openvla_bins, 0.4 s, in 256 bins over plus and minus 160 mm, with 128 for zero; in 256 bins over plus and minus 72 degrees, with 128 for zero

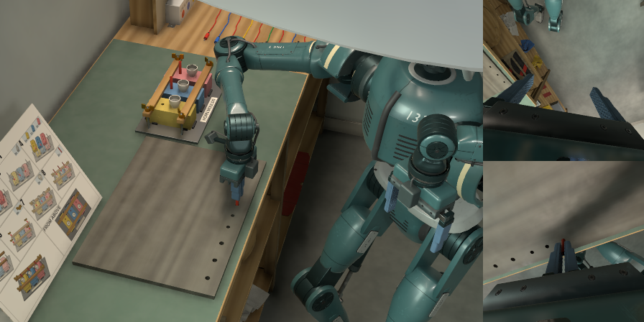R -10 79 1844, -3 75 66, 42 -59 69, 6. L 315 117 1379, -4 75 66, 57 56 -60, 110. Base. Camera 1336, 4 -75 -66

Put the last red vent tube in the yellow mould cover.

91 87 143 128 129 129 9 128 128 128 128 128 128 255 128 128 128
